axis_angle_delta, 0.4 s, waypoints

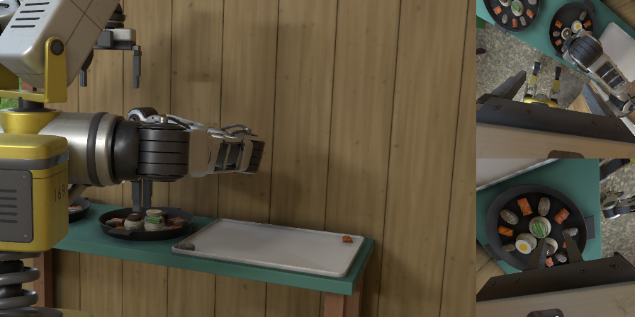R 464 -94 75, 1 1 -100, -94 33 -1, 34. L 402 -31 372, 0 0 -100, 0 -100 0, 110. Base. Camera -944 -415 422, 99 6 -16, 7 -100 3

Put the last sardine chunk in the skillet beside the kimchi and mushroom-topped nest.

right position: -11.5 -11.8 -0.7; rotation: -0.02 0.20 -0.98 3.5
left position: 0.0 0.0 0.0
base: 0.0 0.0 0.0
